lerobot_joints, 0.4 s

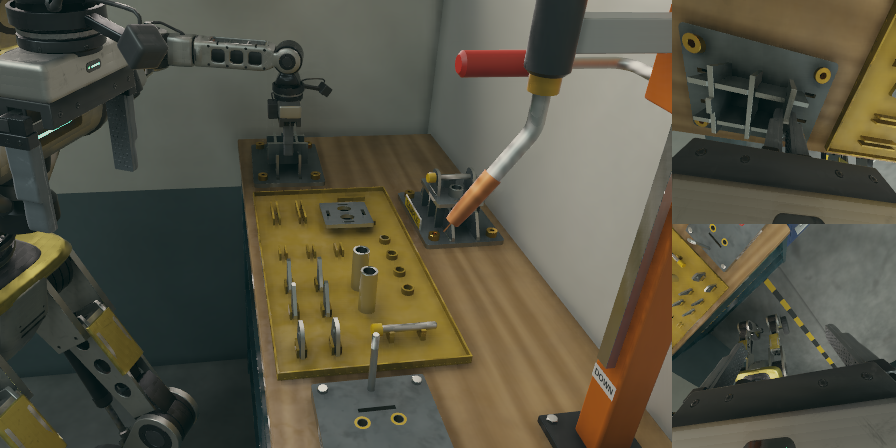R joints -11 139 39 98 141 -99 35, 350 -257 396, 0 0 -100, 0 -100 0, 110. L joints 107 113 -108 97 83 -88 9, 232 598 64, 0 0 -100, 40 -92 0, 6. Torso joints 344. Base. Camera 683 -681 653, -22 84 -50, 96 27 4
{"right_j1.pos": -11.0, "right_j2.pos": 139.4, "right_j3.pos": 39.0, "right_j4.pos": 97.6, "right_j5.pos": 141.4, "right_j6.pos": -98.8, "right_j7.pos": 34.5, "right_grip.pos": 100, "left_j1.pos": 106.8, "left_j2.pos": 112.8, "left_j3.pos": -108.0, "left_j4.pos": 96.6, "left_j5.pos": 83.4, "left_j6.pos": -88.3, "left_j7.pos": 8.7, "left_grip.pos": 5, "t1.pos": 344.2, "forward.pos": 0.0, "left.pos": 0.0, "turn_left.pos": 0.0}

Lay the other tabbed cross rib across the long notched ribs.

{"right_j1.pos": -10.9, "right_j2.pos": 139.6, "right_j3.pos": 39.1, "right_j4.pos": 96.9, "right_j5.pos": 141.6, "right_j6.pos": -99.3, "right_j7.pos": 34.3, "right_grip.pos": 100, "left_j1.pos": 107.3, "left_j2.pos": 112.8, "left_j3.pos": -109.4, "left_j4.pos": 96.5, "left_j5.pos": 83.1, "left_j6.pos": -87.3, "left_j7.pos": 8.7, "left_grip.pos": 0, "t1.pos": 340.8, "forward.pos": -0.1, "left.pos": 0.0, "turn_left.pos": 0.0}
